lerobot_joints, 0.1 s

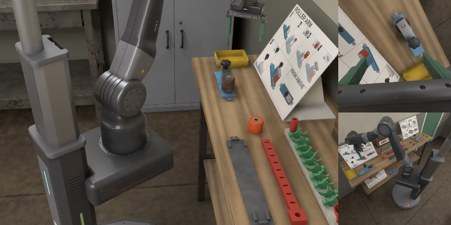R joints -10 34 70 0 77 162, 600 30 230, -1 0 -100, -47 88 1, 110. Torso joints 473. Base. Camera -466 -988 888, 48 67 -56, 81 -59 -2
{"j1.pos": -9.9, "j2.pos": 33.9, "j3.pos": 69.6, "j4.pos": 0.3, "j5.pos": 76.6, "j6.pos": 161.8, "grip.pos": 100, "t1.pos": 473.0, "forward.pos": 0.0, "left.pos": 0.0, "turn_left.pos": 0.0}

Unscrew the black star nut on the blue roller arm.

{"j1.pos": -10.7, "j2.pos": 34.0, "j3.pos": 71.0, "j4.pos": -0.2, "j5.pos": 75.2, "j6.pos": 162.8, "grip.pos": 64, "t1.pos": 473.0, "forward.pos": 0.1, "left.pos": 0.1, "turn_left.pos": 0.0}
